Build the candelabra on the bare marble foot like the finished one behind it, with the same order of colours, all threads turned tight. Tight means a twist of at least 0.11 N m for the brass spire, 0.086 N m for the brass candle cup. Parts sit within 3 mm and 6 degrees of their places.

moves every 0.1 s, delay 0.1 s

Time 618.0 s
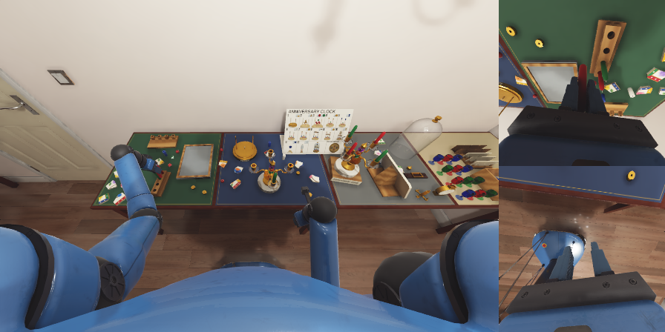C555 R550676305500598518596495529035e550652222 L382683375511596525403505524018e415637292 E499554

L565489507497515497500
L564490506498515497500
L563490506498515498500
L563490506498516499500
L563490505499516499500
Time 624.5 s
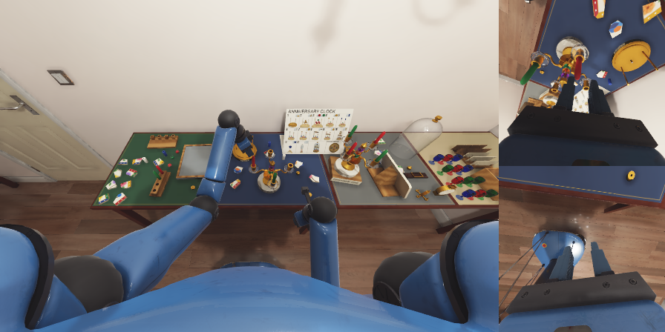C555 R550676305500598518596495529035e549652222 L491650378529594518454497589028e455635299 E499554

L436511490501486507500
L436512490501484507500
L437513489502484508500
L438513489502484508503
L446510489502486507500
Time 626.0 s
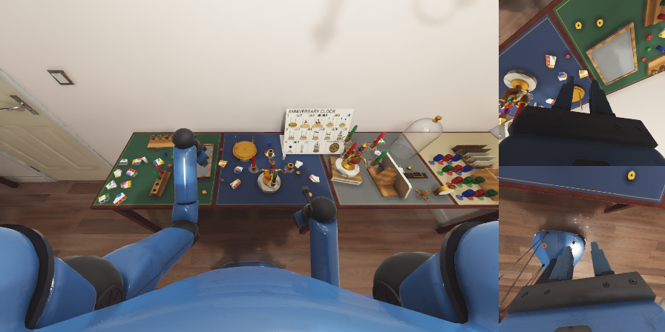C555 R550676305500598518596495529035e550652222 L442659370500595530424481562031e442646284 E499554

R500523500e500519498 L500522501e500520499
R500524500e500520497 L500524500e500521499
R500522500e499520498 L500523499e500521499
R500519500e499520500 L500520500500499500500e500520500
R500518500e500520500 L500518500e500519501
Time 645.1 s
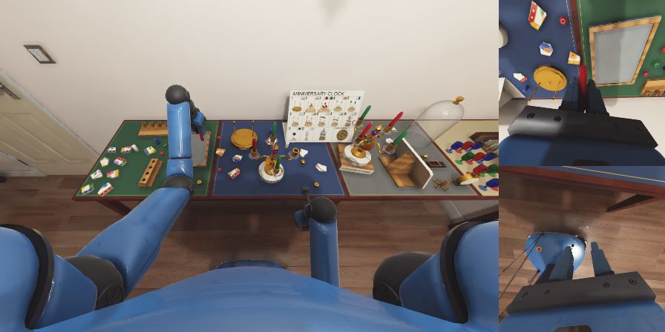C555 R550676305500598518596495529035e550652222 L447637399509596527406499535018e443621315 E499554

L561486500503518499500
L561486499504518500500
L562485498505518499500
L561485497505517499500
L561486496505517499500
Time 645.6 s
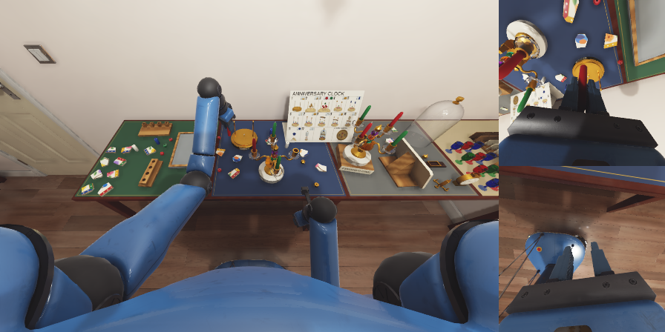C555 R550676305500598518596495529035e550652222 L482629398520594529425496566018e458618316 E499554

L561487494505518499500
L561488491505518499500
L561491488504517499500
L561494486503517500500
L560500485501516500500
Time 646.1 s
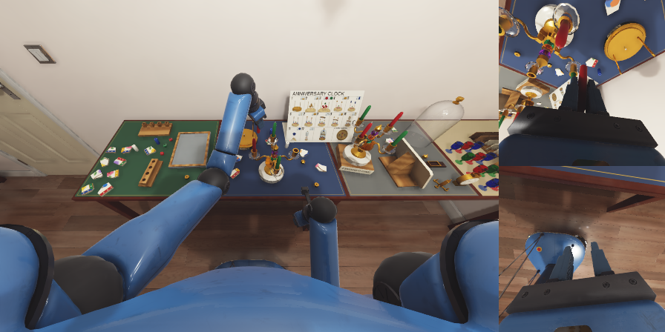C555 R550676305500598518596495529035e550652222 L516623393531591528451490586018e473612315 E499554

L559507485499514500500
L556515482496511501500
L553520479493507501500
L544520480493504501500
L533516484494502501500
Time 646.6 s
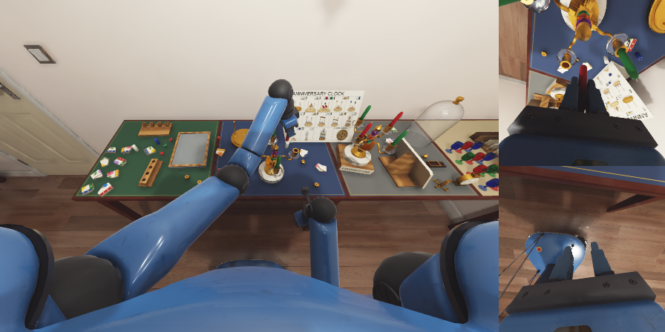C555 R550676305500598518596495529035e550652222 L547631383534593514470496595018e488604312 E499554

L517508491
L504502497
hold
hold
hold
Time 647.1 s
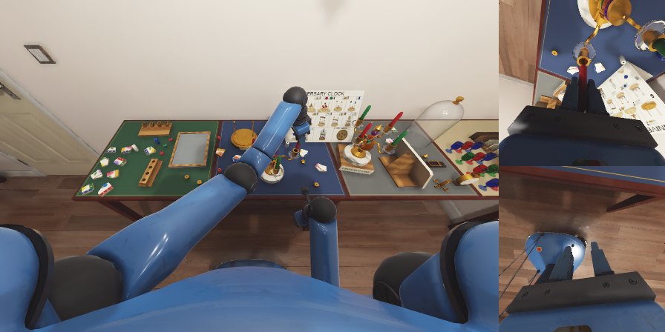C555 R550676305500598518596495529035e550652222 L554634380533594510471500596018e490602312 E499554

hold
hold
hold
L500499500
hold
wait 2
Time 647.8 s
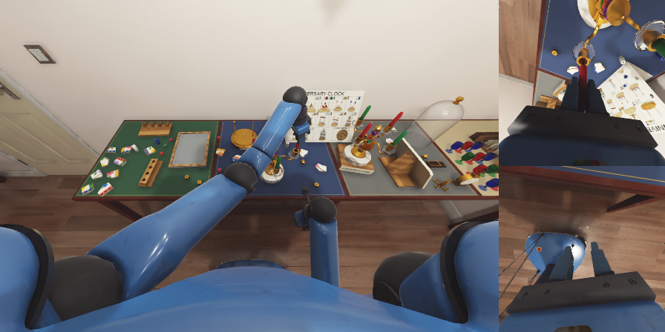C555 R550676305500598518596495529035e550652222 L554634380533594510471500596018e490602312 E499554

L500504498500500503500
L499508496499500504500
L500507497500500503500
L500507499500500501500
L499507500
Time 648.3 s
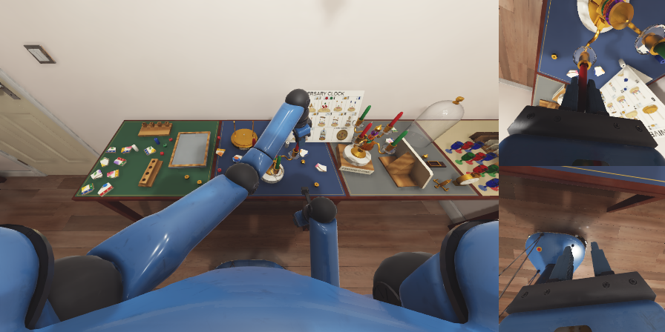C555 R550676305500598518596495529035e550652222 L554637379529595510471499596018e491602311 E499554

L498507500
L499509500
L499510500
L499509500
L499506500
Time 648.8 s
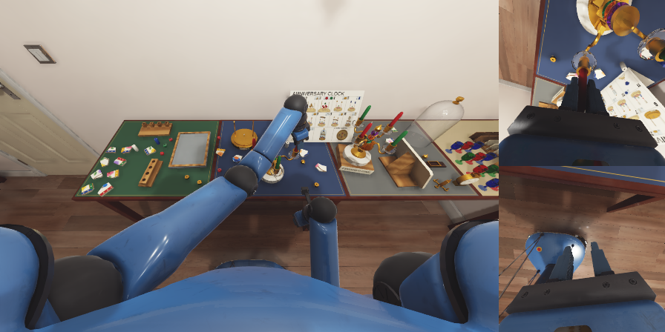C555 R550676305500598518596495529035e550652222 L553642379529595510471499596018e490604310 E499554

hold
hold
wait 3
L499501499
hold
hold
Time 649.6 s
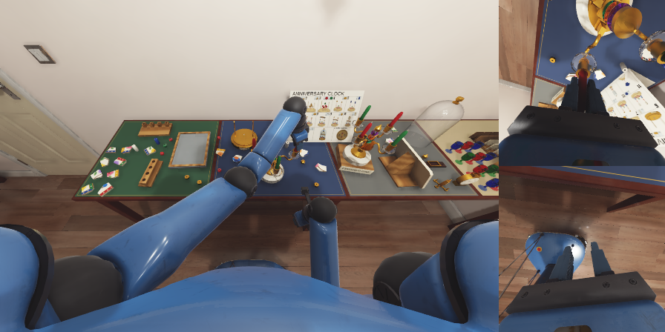C555 R550676305500598518596495529035e550652222 L553643379530595510471499596018e490605310 E499554

hold
L499501500500500500510
hold
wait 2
L500500500
hold
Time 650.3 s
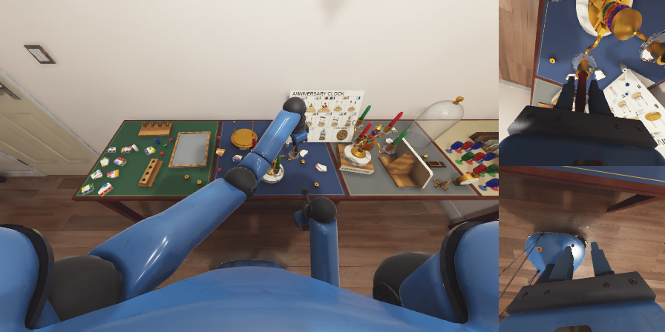C555 R550676305500598518596495529035e550652222 L553643379530595510471499596028e490605310 E499554

hold
hold
hold
hold
hold
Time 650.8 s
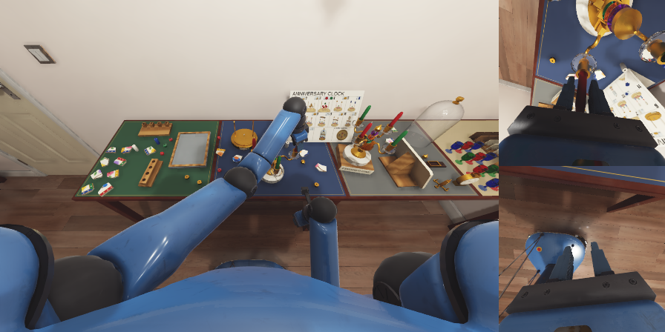C555 R550676305500598518596495529035e550652222 L553643379529595510471499596028e490605310 E499554

hold
hold
hold
hold
hold
